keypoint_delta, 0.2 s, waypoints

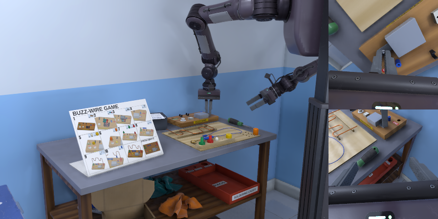R 439 371 1649, -84 54 7, 9 0 100, 110. L 229 416 1682, 0 100 0, -99 0 11, 6. Base. Camera 459, 0 23 97, 100 0 0

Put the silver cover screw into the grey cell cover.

R500500500 L502500499510500509492500491 B500500500
